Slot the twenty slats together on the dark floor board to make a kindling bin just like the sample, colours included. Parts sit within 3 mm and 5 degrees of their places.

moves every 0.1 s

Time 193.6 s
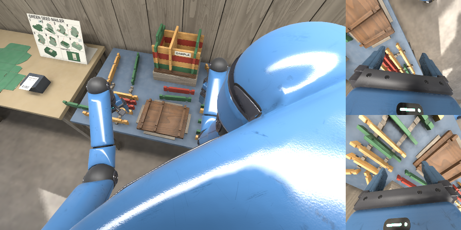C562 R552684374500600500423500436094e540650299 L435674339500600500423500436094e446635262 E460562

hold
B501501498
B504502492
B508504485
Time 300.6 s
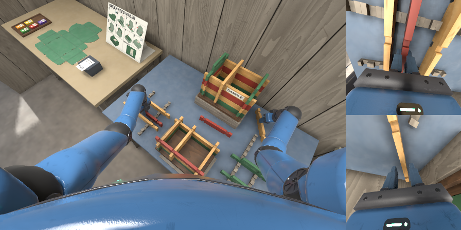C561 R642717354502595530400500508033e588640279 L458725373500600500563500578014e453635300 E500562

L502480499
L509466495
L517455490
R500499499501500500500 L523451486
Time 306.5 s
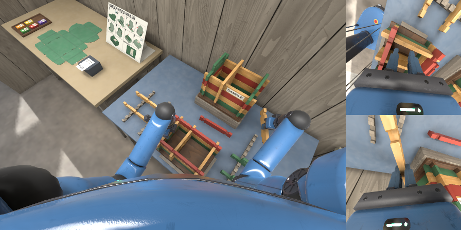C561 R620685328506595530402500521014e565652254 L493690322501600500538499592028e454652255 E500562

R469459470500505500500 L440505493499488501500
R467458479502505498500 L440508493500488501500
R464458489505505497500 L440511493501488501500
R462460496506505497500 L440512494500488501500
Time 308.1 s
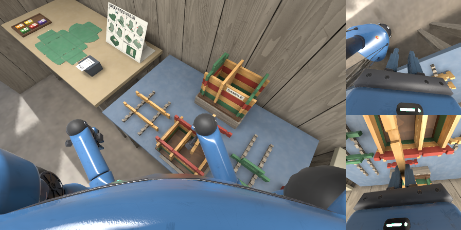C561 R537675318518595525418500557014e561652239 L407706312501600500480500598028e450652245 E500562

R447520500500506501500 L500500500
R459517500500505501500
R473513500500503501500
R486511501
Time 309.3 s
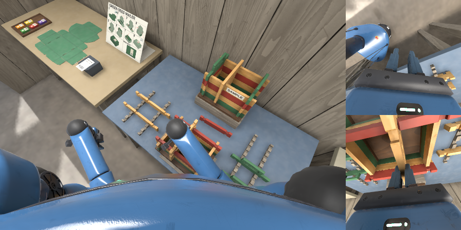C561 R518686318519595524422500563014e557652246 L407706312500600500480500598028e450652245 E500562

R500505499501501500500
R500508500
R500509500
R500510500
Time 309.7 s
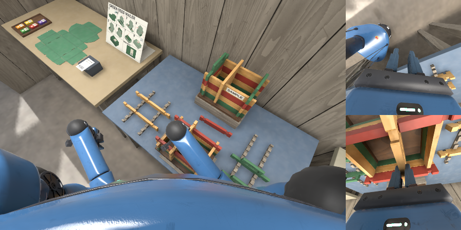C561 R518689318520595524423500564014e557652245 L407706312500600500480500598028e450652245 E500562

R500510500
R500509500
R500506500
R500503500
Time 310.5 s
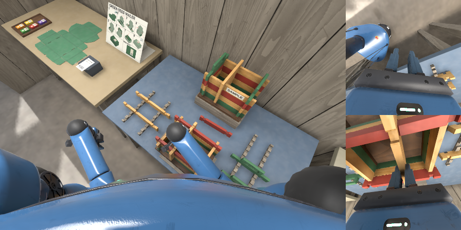C561 R518693318520595524423500564014e558652245 L407706312500600500480500598028e450652245 E500562

hold
R500500500
hold
hold
hold
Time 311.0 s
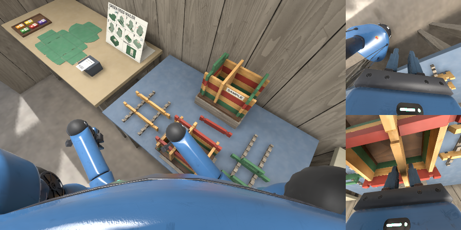C561 R518693318520595524423500564029e558652245 L407706312500600500480500598028e450652245 E500562

R501490499
R504481499500500501500
R513480500500503502500
R524485499499506503500
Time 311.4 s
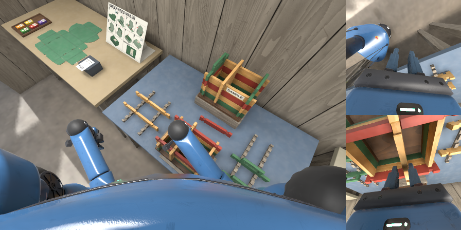C561 R520687318519595524424499565029e558652244 L407706312500600500480500598028e450652245 E500562

R538494497498508504500
R549502496498511505500
R554507496497512506500
R556509496497513506500
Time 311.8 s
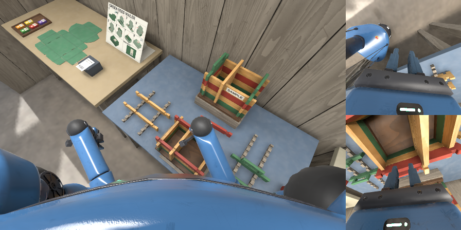C561 R540687316514598517435496576029e561652235 L407706312500600500480500598028e450652245 E500562

R556509496497513505500
R555509496497513505500
R554513496497513505500
R554516497497513504500
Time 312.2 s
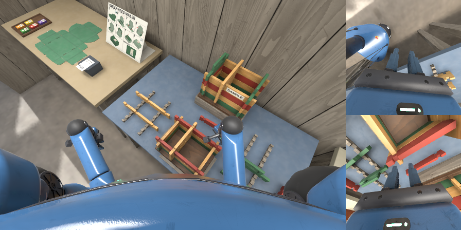C561 R565691315507599510452494588029e556651231 L407706312500600500479500598028e450652245 E500562

R554519497496512503500
R553521497496512503500
R551522497496512503500
R549520497496511503500
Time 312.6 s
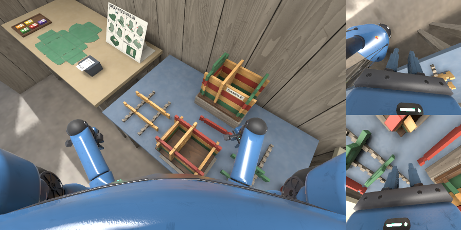C561 R588700313502600504470497595029e554652239 L407706312500600500480500598028e450652245 E500562

R537515498497509502500
R524510498498506501500
R512505499
R504501500
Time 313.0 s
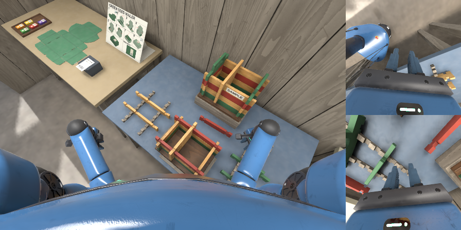C561 R599705312499600500478499598029e556652245 L407706312500600500480500598028e450652245 E500562

hold
hold
hold
B500500494
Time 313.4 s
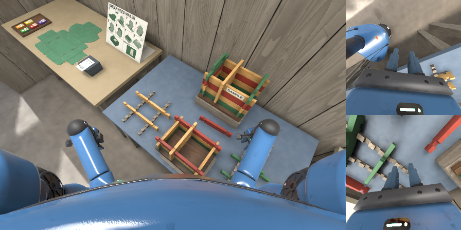C561 R600705312500600500478500598029e557652245 L407706312500600500480500598028e450652245 E500562

B500500482
B500500470
B500500459
B500500449
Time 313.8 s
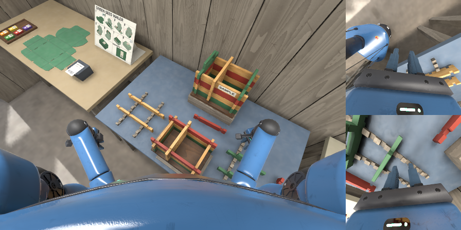C561 R600705312500600500478500598029e557652245 L407706312500600500480500598028e450652245 E500562

B500501440
B500501433
B500501429
B500500426
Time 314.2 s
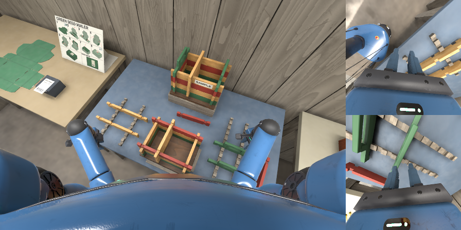C561 R600705312500600500478500598029e557652245 L407706312500600500480500598028e450652245 E500562

B500500425
B501500427
B501501432
B500501437
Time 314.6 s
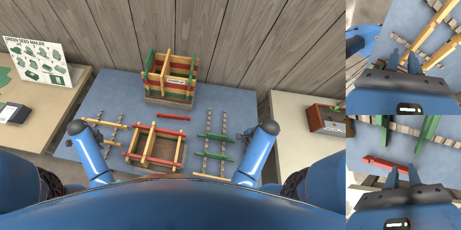C561 R599705312500600500478500598029e556652245 L407706312500600500480500598028e449652245 E500562

B499500445
B500500455
B500500465
B500500477
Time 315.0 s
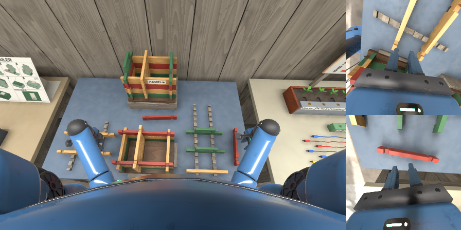C561 R599705312500600500478499598029e556652245 L407706312500600500480500598028e450652245 E500562

B500500490
hold
hold
hold
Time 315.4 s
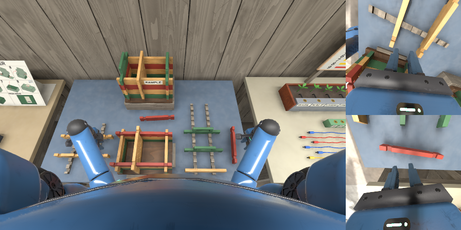C561 R600705312500600500478500598029e557652245 L407706312500600500480500598028e450652245 E500562

hold
hold
L507494504
L514488510500501500500
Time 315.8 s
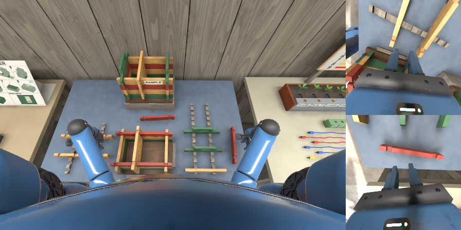C561 R600705312500600500478500598029e556652245 L408705313500600500480500598028e450652245 E500562

L523480518500502500500
L533473525500502500505
L539473529500502500500
L543477531500502499500
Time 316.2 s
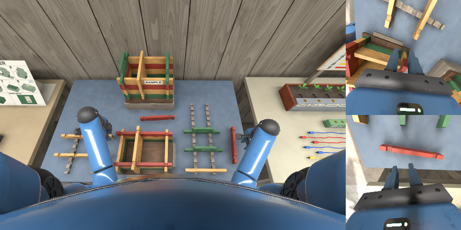C561 R600705312500600500478500598029e557652245 L422695323499600500483500598029e448652249 E500562

L546487534500503499500
L547498535500503499500
L546510533500503499500
L545520532500503500500
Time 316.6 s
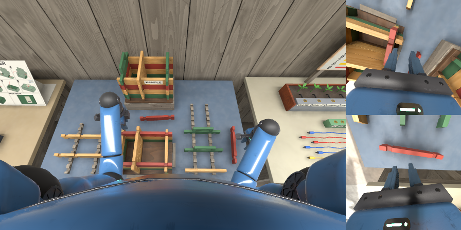C561 R600705312500600500478500598029e556652245 L442693338500600500487500599033e448651260 E500562

L543526532500502500500
L542527532500502499500
L543527531501503499500
L542527531501503499500
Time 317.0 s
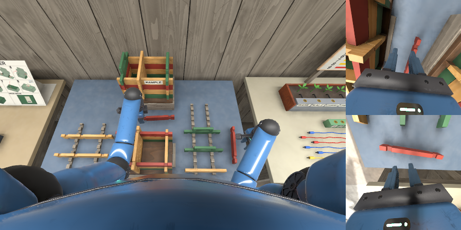C561 R600705312500600500478500598029e556652245 L461705352499600499491501600033e452648273 E500562

L539527529
L535525526501502500500
L525519518
L515513511
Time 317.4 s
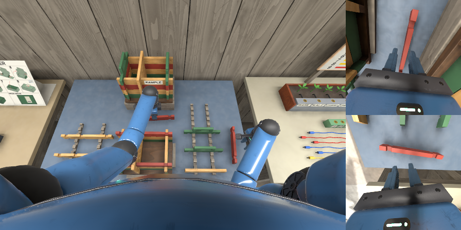C562 R599705312500600500478500598029e556652245 L476716362499600500494500600033e458643286 E500562

L507507506
L503503502500501499500
hold
hold
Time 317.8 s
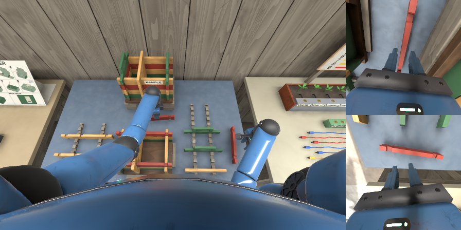C561 R600705312500600500478500598029e556652245 L478718364500600500495500600033e460641289 E500562

L500506501
L501512501
L501516501501500500500
L500518500
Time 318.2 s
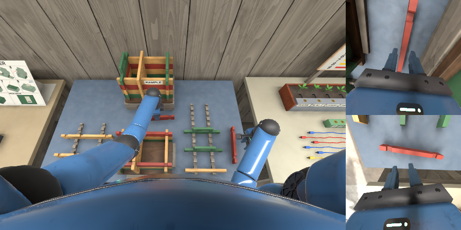C561 R600705312500600500478500598029e556652245 L478722365500600500495500600033e460640290 E500562

L500515500
L500510500
L500505499
hold
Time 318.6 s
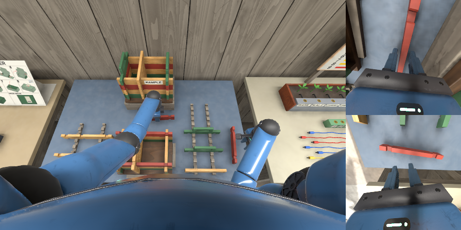C561 R600705312500600500478500598029e556652245 L479727364500600500495500600033e461639292 E500562

hold
L500500500500500500467
hold
hold
hold
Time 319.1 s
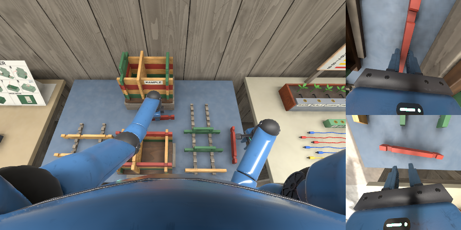C561 R600705312500600500478500598029e556652245 L479728365500600500495500600015e461639292 E500562

hold
hold
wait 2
R500497500 L500497500
R500491500e500491500 L500491500e500491501
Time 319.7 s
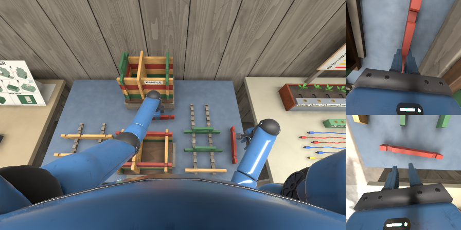C561 R600705312500600500478500598029e556653245 L479727365500600501495499600014e461639292 E500562

R500483500e500482500 L500483500e500481501
R500479499e500478500 L500479500e500478501
R500481499e500479500 L500480499e500479501
R500487500e500485500 L500486499e500485501
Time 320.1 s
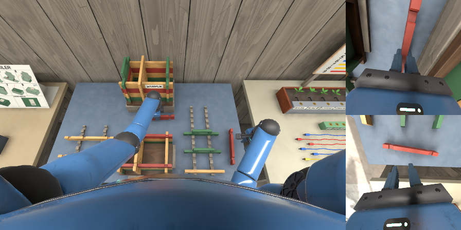C561 R600705312500600500478500598029e556653245 L479728365500600501495499600014e461640292 E500562

R500495500 L500494500
R500499500
hold
hold
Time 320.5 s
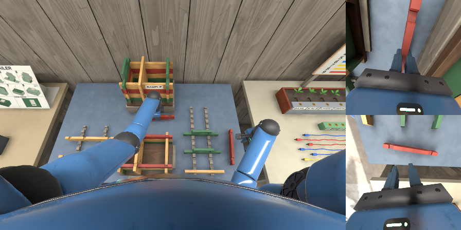C562 R600705312500600500478500598029e556652245 L479728365500600500495500600014e461639292 E500562

hold
R499502501500494500500 L499490498500499500500
R497507502500487500500 L497480495500497500500
R496513504500479500500 L491471488500491500500
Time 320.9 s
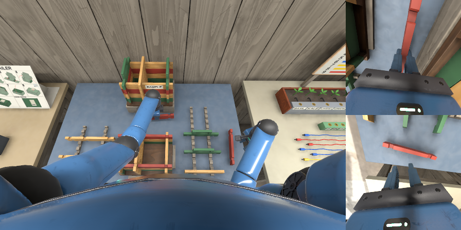C561 R599708313500600500465500594029e556652245 L477722363500600501491499600014e460641289 E500562

R494517506500471500504 L485464481500486500500
R494519507500466500500 L481462475499482500500
R493520508501464500500 L479462473499480500500
R493520508501464500500 L479463472499480500500
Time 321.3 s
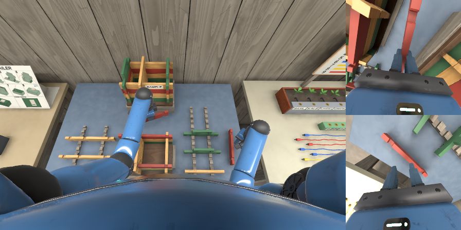C561 R596717317499600500423499563033e557652247 L469705352500600501464499593014e455648275 E500562

R494520507500465499500 L479464472499479500500
R494520507500467499500 L478467471499478500500
R495518507500470500500 L477473469499477500500
R496514505500479500500 L475483467499476500500
